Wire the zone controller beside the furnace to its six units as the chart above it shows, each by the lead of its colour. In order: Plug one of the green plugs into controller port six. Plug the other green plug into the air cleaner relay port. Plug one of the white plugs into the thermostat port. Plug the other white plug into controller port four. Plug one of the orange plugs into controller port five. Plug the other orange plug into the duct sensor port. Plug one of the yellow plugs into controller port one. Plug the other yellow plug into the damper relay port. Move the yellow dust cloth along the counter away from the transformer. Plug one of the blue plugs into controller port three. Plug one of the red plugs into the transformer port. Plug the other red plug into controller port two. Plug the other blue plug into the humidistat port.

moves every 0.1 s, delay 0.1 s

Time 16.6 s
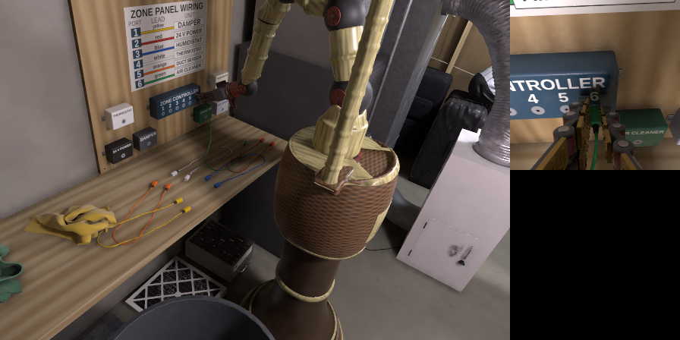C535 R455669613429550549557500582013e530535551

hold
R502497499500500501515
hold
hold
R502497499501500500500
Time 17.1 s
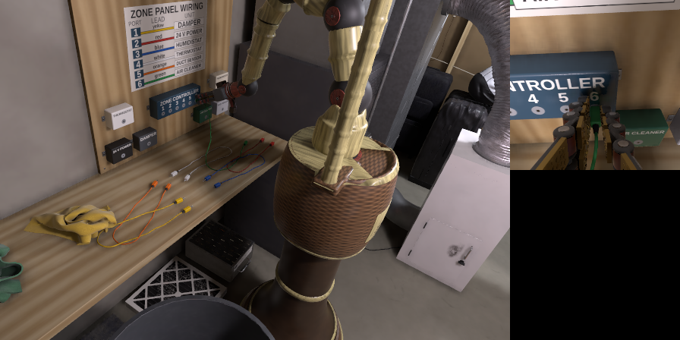C535 R455669613428550549556500583013e530535551

hold
hold
R500500499
hold
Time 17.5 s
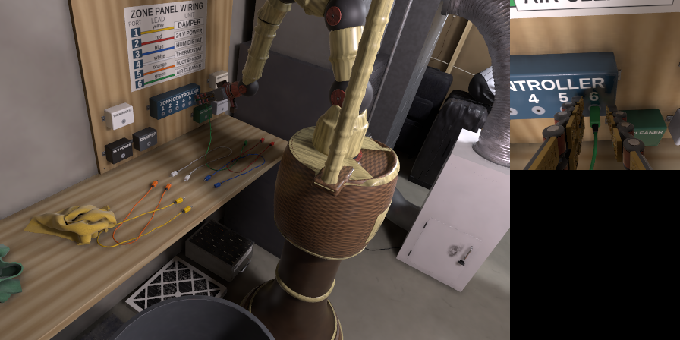C535 R456668612429550549556500583028e530535551

hold
hold
hold
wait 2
R501498499
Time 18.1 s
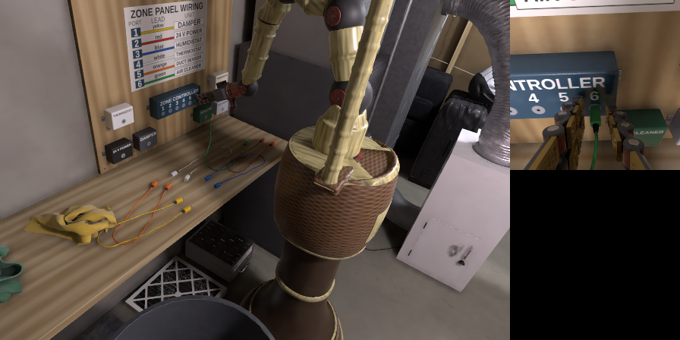C535 R456668612429550549556500583028e530535551

hold
R502497499
hold
R501498499
R502498498
R511495493
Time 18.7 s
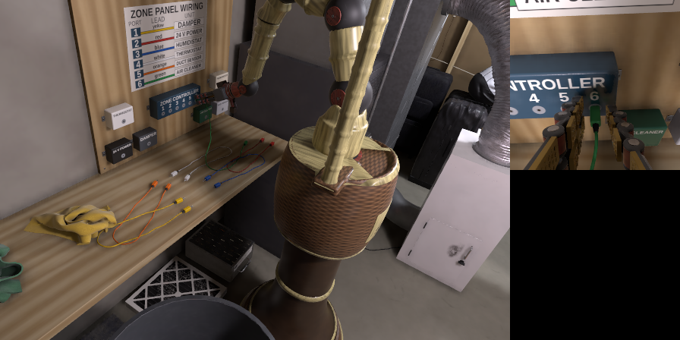C535 R456668612429550549556500583028e530535550

R522490487500502500500
R530488483499508500500
R532488482499514499500
R532493483499517498500
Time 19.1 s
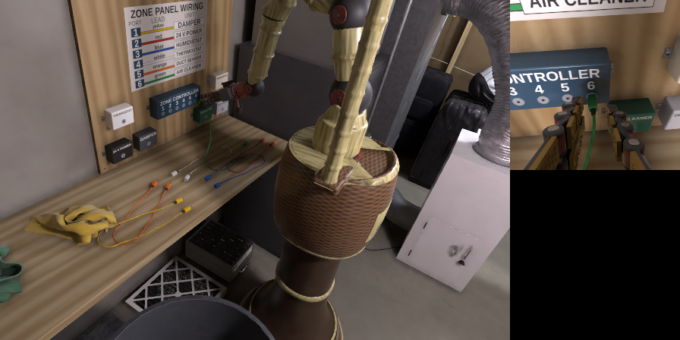C535 R465665607432550554562500578028e533530547

R531497486499518498500
R532503490499519499500
R533508493499520499500
R532513495498519498500
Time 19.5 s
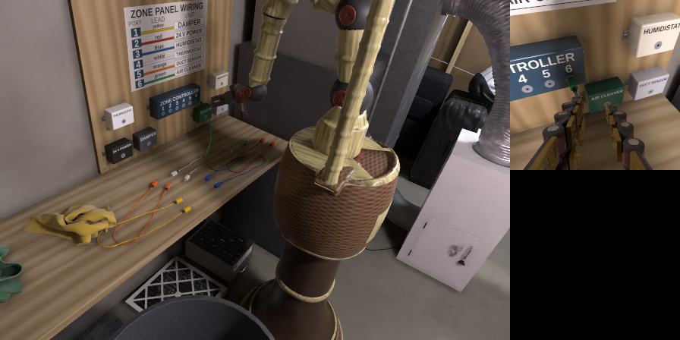C535 R478664601449553568580500560028e532526537

R530517498498519499500
R529521501499519499500
R527524502499520499500
R525524503498520499500
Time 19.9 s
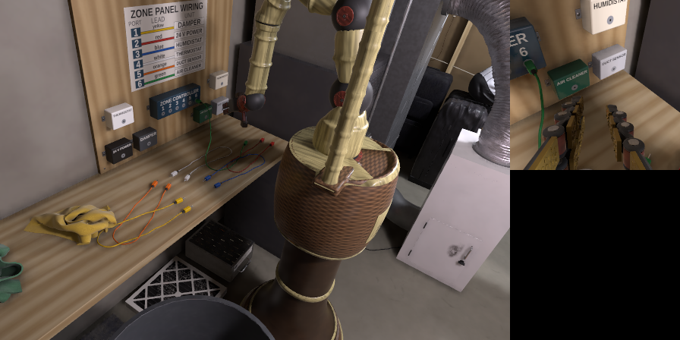C535 R489672600470555578593500536028e526530534

R525524503498519499500
R524524503498519499500
R524525503498519500500
R522526503498519500500
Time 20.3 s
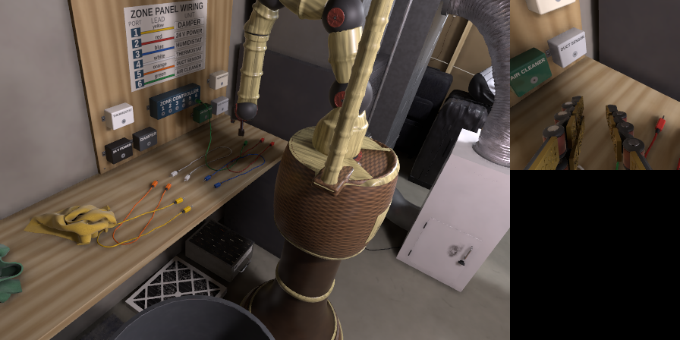C535 R499683600492557581600500510028e518538535

R521528503498519500500
R517528502498519500500
R514528501498518500500
R508524501499514500500
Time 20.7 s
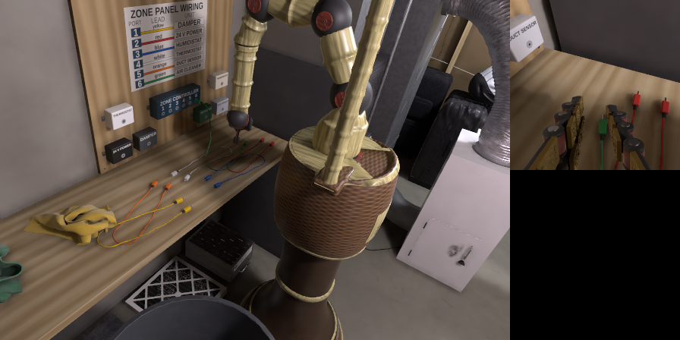C535 R507695601514560579598500482028e510548538

R504519500499510500500
R502510499
hold
hold
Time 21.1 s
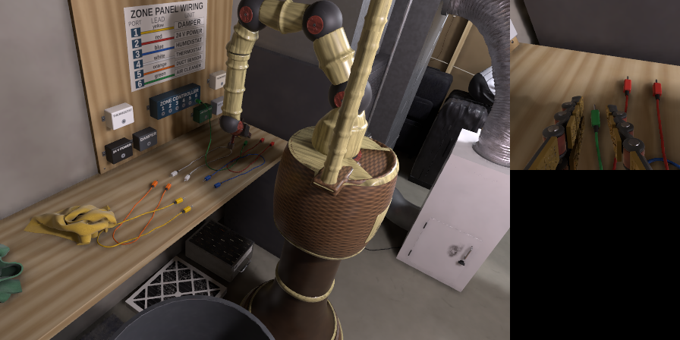C535 R508703601524560576596500471028e505556539

hold
hold
hold
R501499502
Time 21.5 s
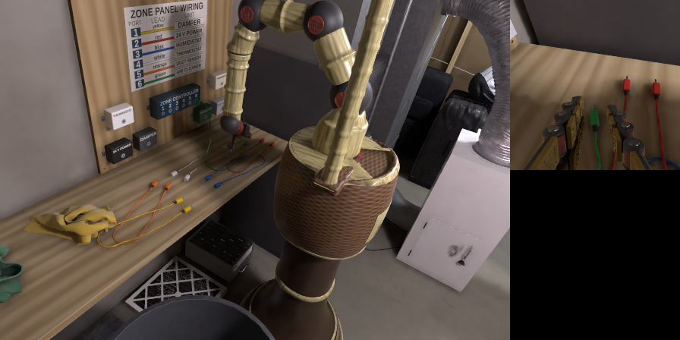C535 R508702601523560576596500471028e505556539

R501499502
hold
hold
R502504504
R503510508500499500500
